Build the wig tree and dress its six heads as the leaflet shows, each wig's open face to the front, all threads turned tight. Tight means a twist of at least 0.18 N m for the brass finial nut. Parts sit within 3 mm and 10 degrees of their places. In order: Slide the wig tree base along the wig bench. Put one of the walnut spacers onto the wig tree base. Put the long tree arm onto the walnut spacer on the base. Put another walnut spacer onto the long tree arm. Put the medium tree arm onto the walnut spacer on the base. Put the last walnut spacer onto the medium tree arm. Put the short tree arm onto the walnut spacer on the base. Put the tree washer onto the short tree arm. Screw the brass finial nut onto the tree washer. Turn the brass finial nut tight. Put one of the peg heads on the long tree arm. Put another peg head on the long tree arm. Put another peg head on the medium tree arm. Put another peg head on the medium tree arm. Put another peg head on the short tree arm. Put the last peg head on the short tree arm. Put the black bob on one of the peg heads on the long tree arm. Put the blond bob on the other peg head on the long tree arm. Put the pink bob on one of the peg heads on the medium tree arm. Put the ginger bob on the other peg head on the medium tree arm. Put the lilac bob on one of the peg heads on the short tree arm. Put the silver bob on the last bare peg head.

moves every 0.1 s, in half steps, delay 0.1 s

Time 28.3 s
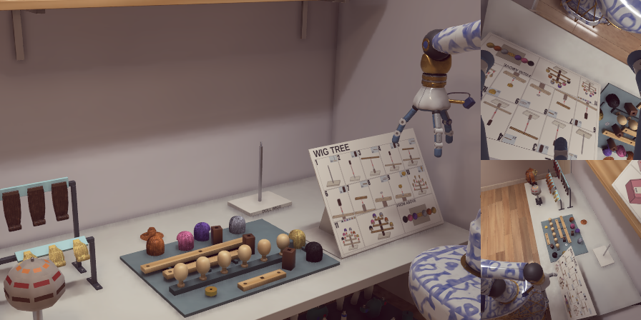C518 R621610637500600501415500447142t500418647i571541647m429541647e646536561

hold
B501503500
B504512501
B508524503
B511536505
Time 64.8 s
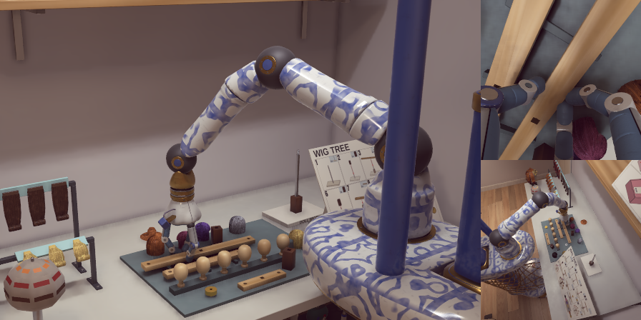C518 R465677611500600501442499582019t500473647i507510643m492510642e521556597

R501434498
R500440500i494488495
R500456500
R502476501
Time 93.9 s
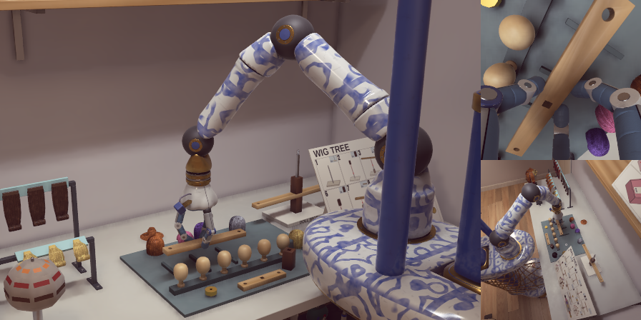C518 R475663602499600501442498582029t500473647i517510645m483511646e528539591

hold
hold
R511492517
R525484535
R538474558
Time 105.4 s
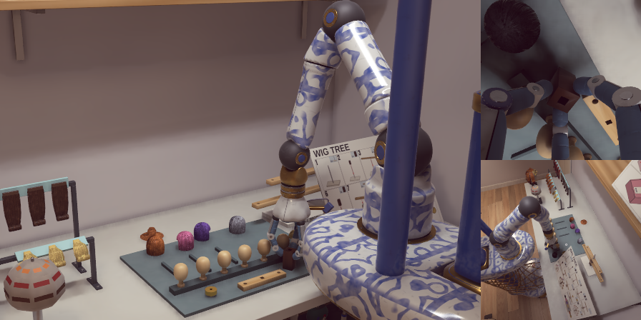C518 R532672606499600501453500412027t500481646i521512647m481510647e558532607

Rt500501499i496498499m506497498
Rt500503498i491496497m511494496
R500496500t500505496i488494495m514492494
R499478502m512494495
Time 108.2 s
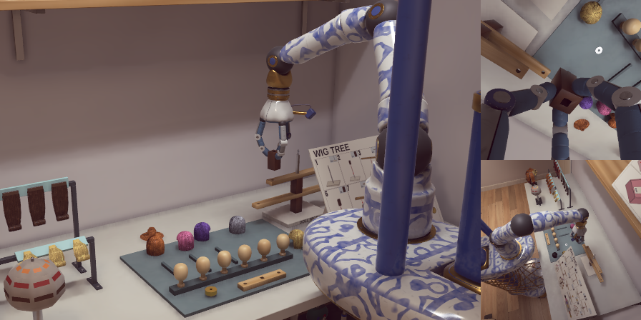C518 R524623662497600499433497426022t500486645i520511646m483509646e583533612

R533472592500512500500
R548482587500512500500m513498495
R557492575502512501500
R557496563502510501500
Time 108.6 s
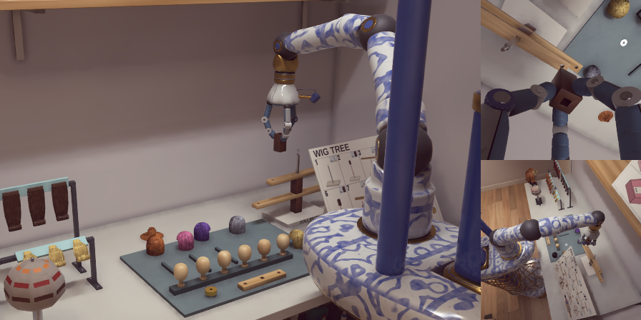C518 R531617682497600498426496432022t500486645i520511646m483509646e581541619

R546498548501506498500
R532500534501504498500
R517502517
hold
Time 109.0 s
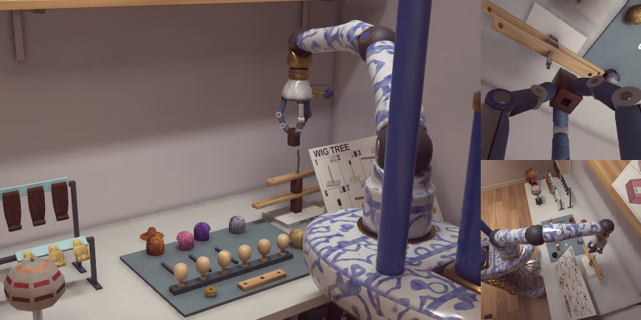C518 R541616693497600498423496437022t500486645i520511646m483510646e582548623

hold
hold
Ri487498495
R501500503
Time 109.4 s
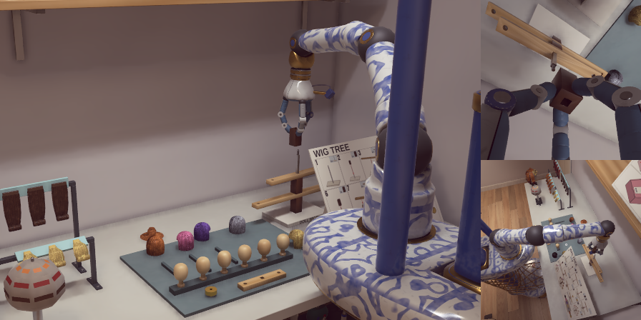C518 R541616694497600499423497437022t500486645i520511646m483510646e582548623

R509506510502502501500
R517514517
R516520515
R506524507
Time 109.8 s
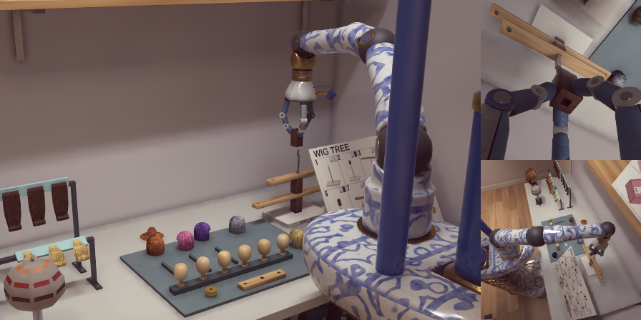C518 R543618696497600499422497437022t500486645i520511646m483510646e582549624

R501522503
R500522500
R500522500t500502499
R500522500
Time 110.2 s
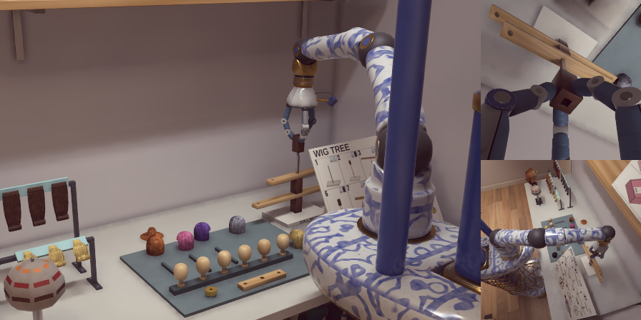C518 R544623697497600499422497437022t500486645i520511646m483510646e583551625

R501530498
R501542498
R500550500
R500550500m513498495
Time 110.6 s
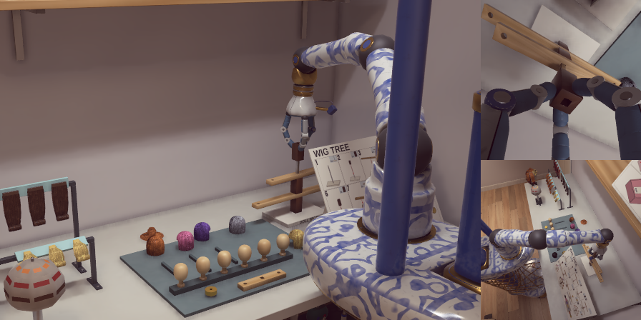C518 R544630696497600499422497437022t500486645i520511646m483510646e583553626

R500540500
R500526500
R500512500
hold
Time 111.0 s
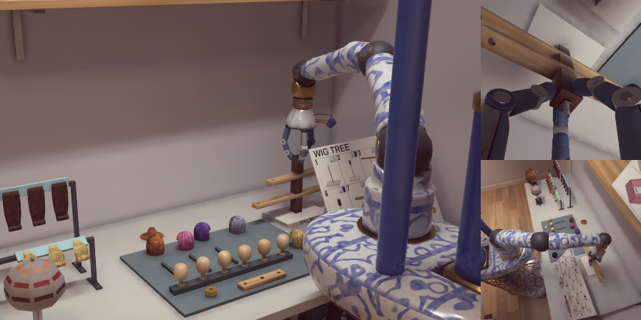C518 R544639697497600499422497437022t500486645i520511646m483510646e583557627

R501500498
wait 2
Rt500501499i490498496m510498496
Rt500501500i497499499m503500499
Rt500499500i501500500m499500500
Rt500499500i501501500m499501500
Rt500498500i501501500m499501500
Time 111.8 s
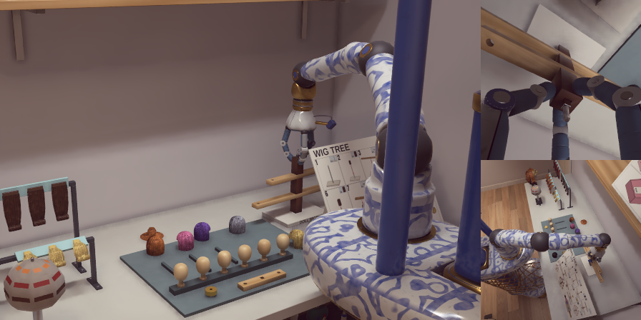C518 R544639696497600500422497437024t500485646i521511646m481510647e583557627

Rt500497500i502502500m498502500
Rt500492500i505504500m495504500
Rt500487501i509506500m492505500
Rt500488501i506504500m494504500
hold
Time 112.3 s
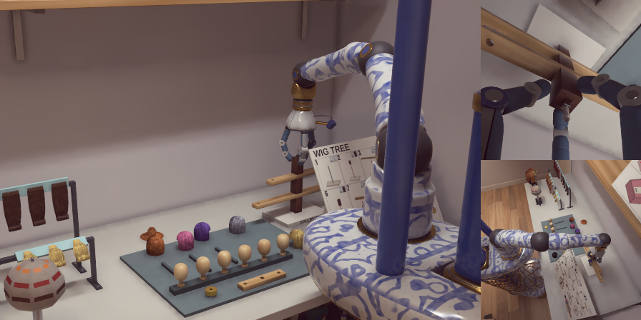C518 R544639696497600500422497437037t500477646i525515646m477513647e583557627

Ri499499500
hold
hold
hold
R500478500e505496498
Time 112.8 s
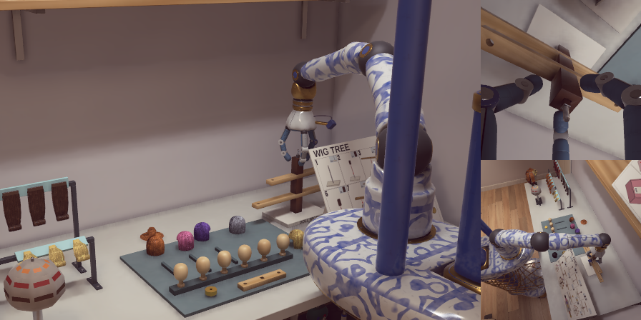C518 R544639696497600500422497437046t500469647i528516646m473515647e583557627

R498454499
R493432495500504500500
R480426484500508500500t500497500i502501501m497502500
R455444461498520499500
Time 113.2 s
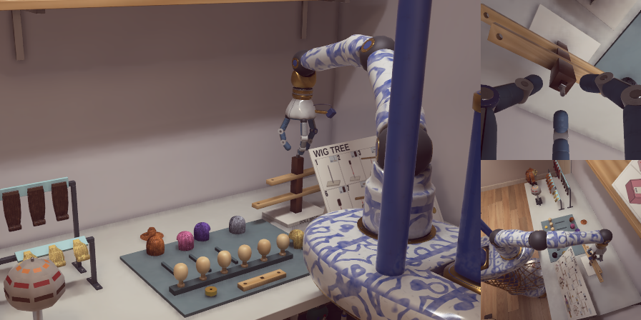C518 R543631696497600500421497438046t500469647i527515646m473515647e584553626

R434468438498530499500t500497500i502501500
R426484426499536497500i501501500
R433490425498536499500
R444500423498536499500
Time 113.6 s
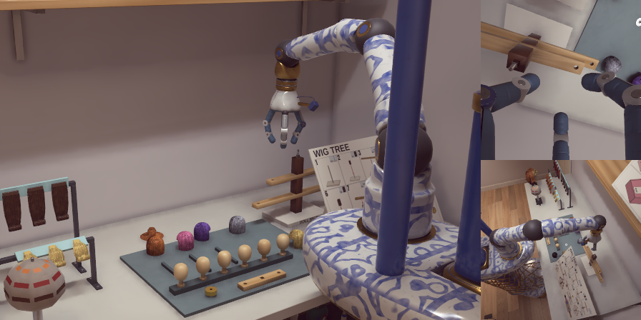C518 R531622684497600500411498455052t500466647i529517647m471517647e579543620

R456510421498538499500e490462470
R464518415498538499500
R472522416497536501500
R479526415497536501500
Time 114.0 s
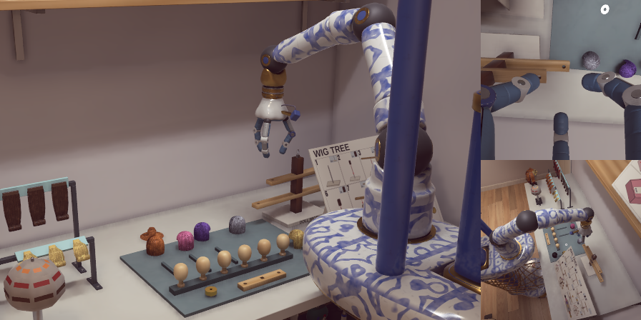C518 R521624667498600500402498481052t500466647i529517647m470517647e576534613

R484530414498536499500
R487534411498538499500
R489534412498536499500
R492536411498536499500
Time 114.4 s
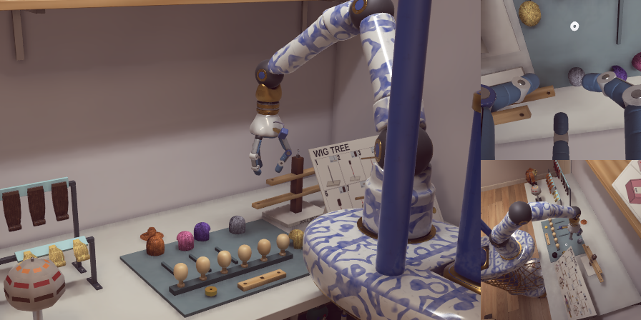C518 R517632646498600500401498512052t500466647i529517647m470517647e573526605

R491536413498536499500
R492538411498538499500
R493538412500538500500
R493536412500536500500
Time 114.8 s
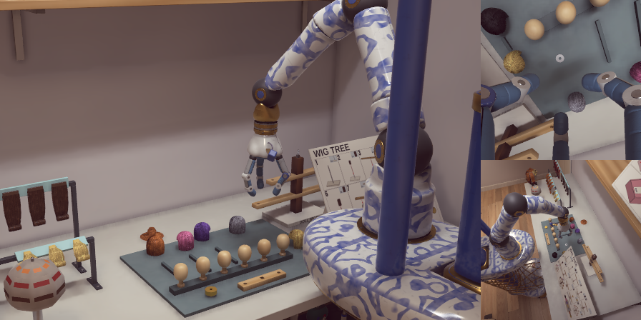C518 R515639629498600500406498535052t500466647i529517647m470517647e567522598

R492538411498536499500
R491540413498536499500
R491544413498536499500
R494550410499538497500
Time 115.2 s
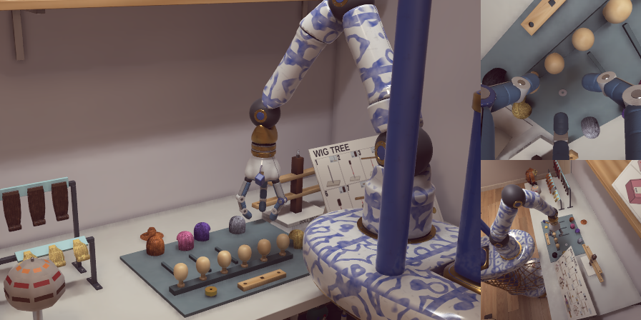C518 R513649608498600501421498562052t500466647i529517647m470517647e559520591

R497556413501536498500
R500564429500528500500
R502570445500520500500
R504560467500512500500
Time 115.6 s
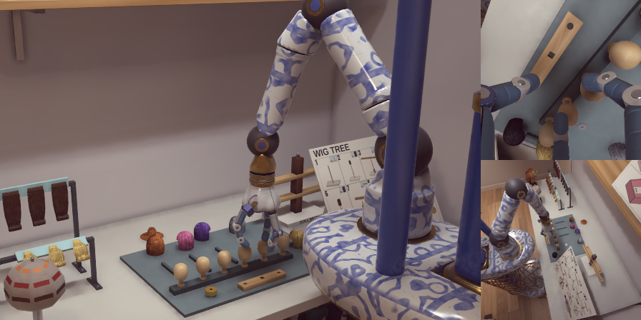C518 R513662591499600501438499579052t500466647i529517647m470517647e544523585

R505544481500506500500
R505522491
R503508499500502500500
hold
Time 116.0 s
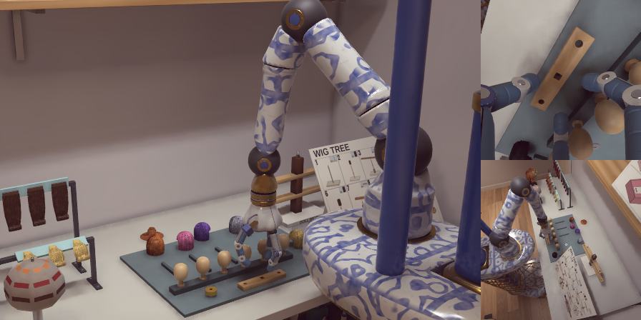C518 R514670588499600500442499581052t500466647i529517647m470517647e533529582

hold
R498510499
R496524499
R498532499
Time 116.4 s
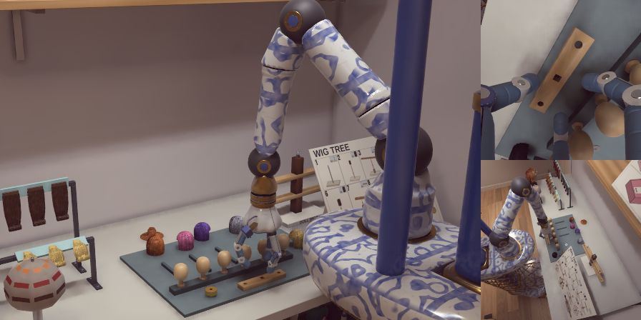C518 R513672587499600500442499581052t500466647i529517647m470517647e532530582

R498532499
R500530500
R500524500
R500514500
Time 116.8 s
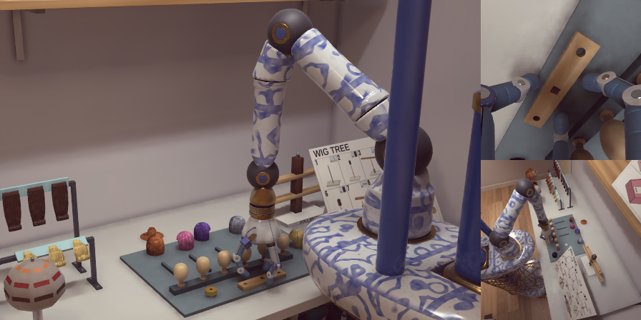C518 R513679587499600500442499581052t500466647i529517647m470517647e526535583

R500504500502500501500
hold
Rt500503500i497498500m503498500
Rt500505500i495497500m505497500
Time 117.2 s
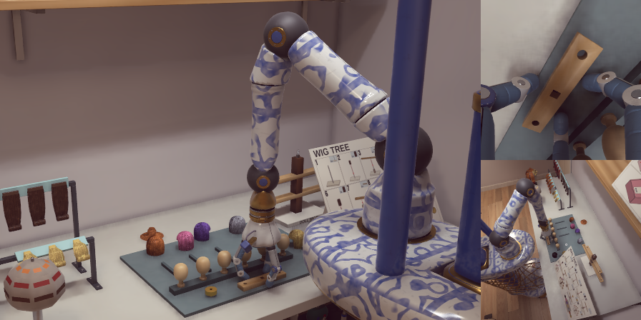C518 R513680587499600501442499581052t500466647i529517647m470517647e524537582

Rt500505500
Rt500505500i495497500m505497500
Rt500505500i495497500m505497500
Rt500505500i495497500m505497500
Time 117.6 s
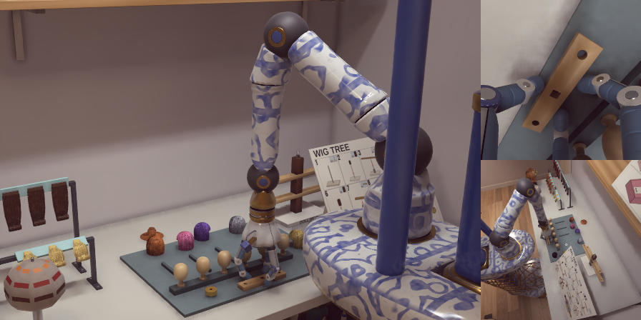C518 R513680587499600501442499581040t500472647i524514647m476514647e524537582

Rt500501500i495497500m505497500
Ri495497500m500500499
Ri495496499
Rt500505498i497498498m504497498
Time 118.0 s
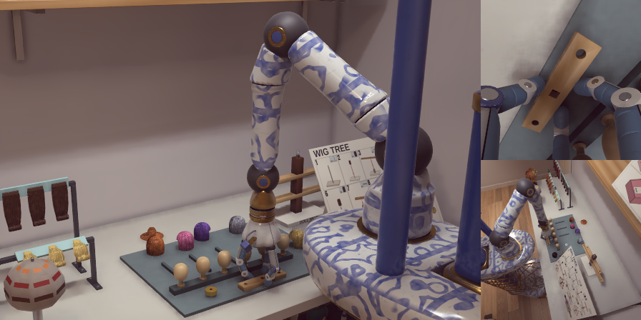C518 R513680587499600501442499581034t500472647i519512647m479513647e524537582

Rt500509497i494496497m509494497
Ri496496497
R500496500m505496499
R500478500t500507498i498495498m501496499
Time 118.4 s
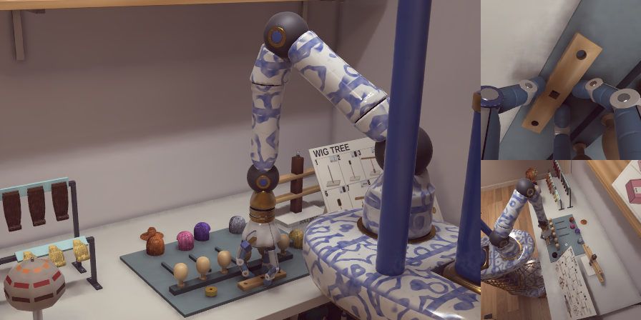C518 R513680587499600501442499581029t500474647i517512646m484512645e524537582

R500460500i498494498m500495499
R500454500
R500458500i496496498m504496498
R500474500
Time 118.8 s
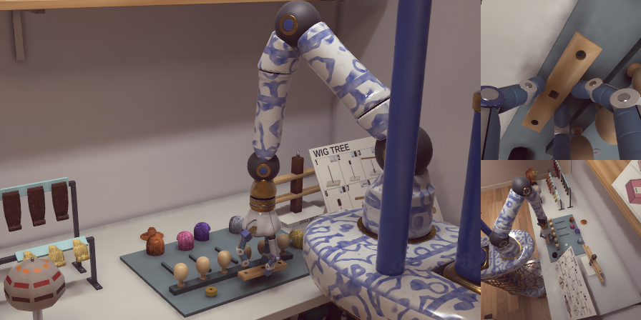C518 R513672587499600501442498581029t500473647i516511645m483511645e530531581

R500490500
hold
hold
R505484515
R507464533498498499500e552478531
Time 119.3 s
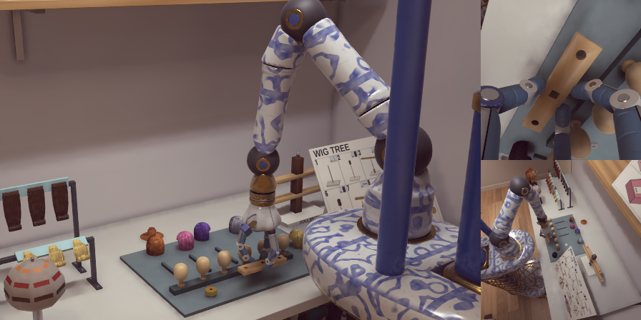C518 R513670587499600501442499581028t500474647i515512645m485512645e533528581

R512444552e579470539
R515432566e590466533
R519424574498498499500
R518422580
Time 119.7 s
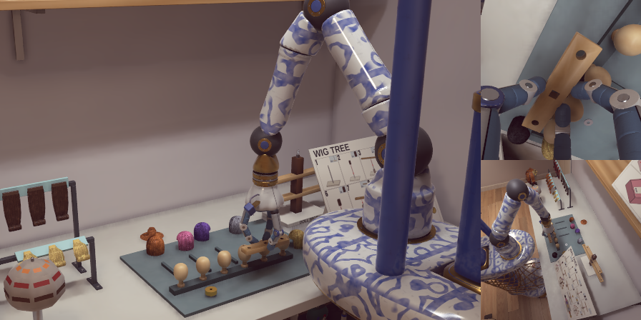C518 R515659597499600501441499581028t500474647i515512645m485512645e548522587

R520428587499498497500
R521434590
R522442594m502495499
R523448597498498499500
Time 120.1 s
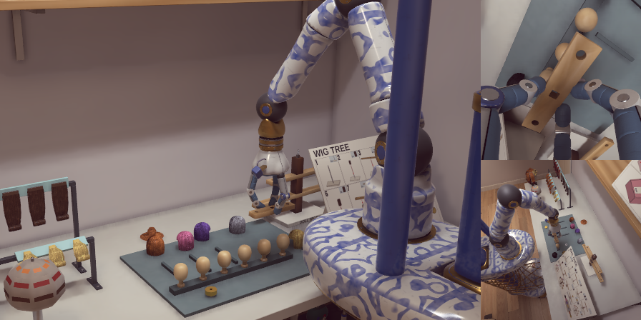C518 R520643616501600500440500580028t500474647i515512645m485512645e563517589

R525454602
R525460602
R524462604501498498500
R525464606m503496498
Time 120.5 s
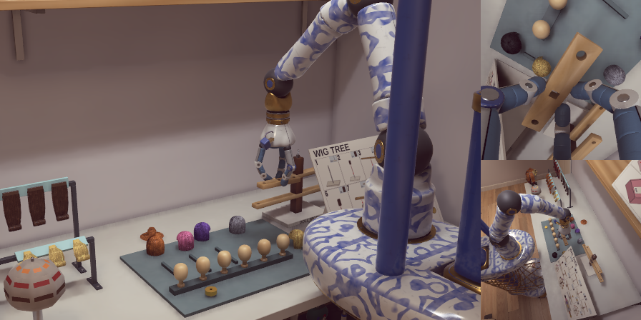C518 R525633637501600499439502579028t500474647i515512645m484511646e570519594

R525468606501498498500
R527472607
R525476606501498498500
R527478609
